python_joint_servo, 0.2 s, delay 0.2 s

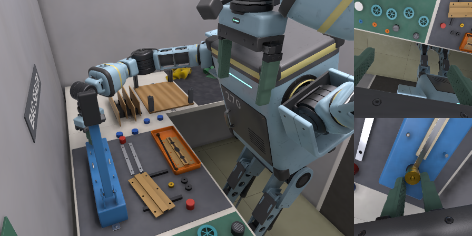R joints 100 33 -87 70 83 -86 -94, 598 -254 927, 0 0 -100, 76 65 0, 24. L joints 170 52 -105 100 134 -115 54, 335 290 1344, 0 0 -100, 0 -100 0, 110. Torso joints 465. Base. Camera 592 634 1529, -31 -79 -53, -93 37 -1
right.servo_j([1.746, 0.582, -1.511, 1.214, 1.455, -1.502, -1.647])
right.gripper.move(0.024)
left.servo_j([2.966, 0.899, -1.830, 1.752, 2.346, -2.016, 0.948])
left.gripper.move(0.110)
torso.move(0.465)
base.move(0.000, 0.000, 0.000)

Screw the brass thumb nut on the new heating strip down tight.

right.servo_j([1.764, 0.573, -1.541, 1.272, 1.465, -1.498, -1.575])
right.gripper.move(0.023)
left.servo_j([2.969, 0.900, -1.829, 1.750, 2.347, -2.019, 0.947])
torso.move(0.464)
base.move(0.000, 0.000, -0.001)
